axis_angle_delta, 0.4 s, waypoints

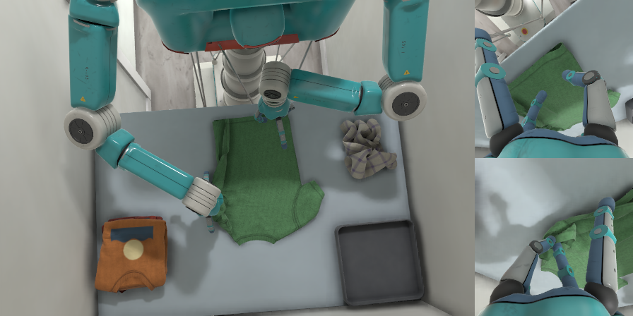R 469 -150 856, 5 0 -100, 0 100 0, 0, tips 0 -5 125, 82 0 119, 0 4 127, -75 0 122. L 247 56 869, 17 6 -98, -18 98 3, 38, tips 0 26 123, 96 0 108, 0 -26 123, -96 0 108. Base. Camera 493 -74 1932, -13 1 -99, 10 99 0

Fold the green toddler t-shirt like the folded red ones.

right position: 0.1 1.0 3.2; rotation: 0.08 -0.01 -1.00 0.5; gripper: 0.0; thumb: 0.0 3.8 -3.5; index: 0.3 0.0 -0.3; middle: 0.0 -5.2 -5.9; ring: 0.0 0.0 0.0
left position: 0.0 0.0 0.0; gripper: 3.8; thumb: 0.0 0.0 0.0; index: 0.0 0.0 0.0; middle: 0.0 0.0 0.0; ring: 0.1 0.0 0.1
base: 0.0 0.0 0.0
